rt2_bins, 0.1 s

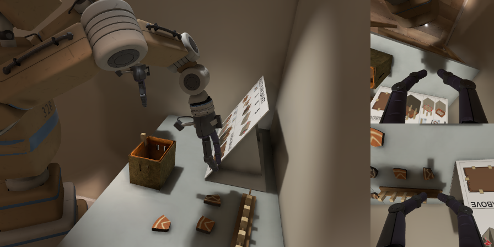R 526 -341 120, 25 -21 -94, 65 76 0, 21, tips 0 -19 146, 0 19 147. L 424 66 162, 15 0 -99, 23 97 3, 20, tips 0 19 146, 0 -18 146. Base. Camera 217 -835 495, 36 84 -41, 93 -37 6

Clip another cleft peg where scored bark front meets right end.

0 140 112 122 127 128 127 214 128 128 128 128 128 128 128 128 128 128 128 128 214 128 128 128 128 128 128 128 128 128
